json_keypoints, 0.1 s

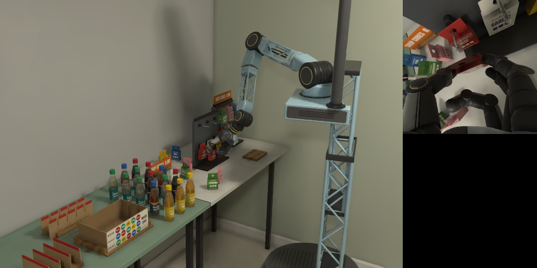R 615 -43 914, 60 3 -80, -54 -72 -44, 58, tips 0 -37 175, 30 32 179, 0 44 178, -30 -25 119. Base. Camera -190 2467 1901, 32 -90 -31, -94 -33 0
{"arm": {"points": [543.3, -47.6, 1010.3, 636.1, -15.5, 931.1, 594.1, -71.4, 897.4], "thumb": [0.0, -37.1, 175.1], "index": [30.3, 32.5, 178.5], "middle": [0.0, 43.9, 178.3], "ring": [-30.3, -25.5, 119.4]}, "base": [0.0, 0.0, 0.000]}

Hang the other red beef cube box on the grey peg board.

{"arm": {"points": [553.4, -49.4, 1010.0, 642.4, -22.6, 927.9, 608.3, -67.9, 900.3], "thumb": [0.0, -29.9, 173.4], "index": [30.3, 20.4, 175.5], "middle": [0.0, 44.2, 178.4], "ring": [-30.3, -25.6, 119.2]}, "base": [-0.1, 0.0, 0.000]}
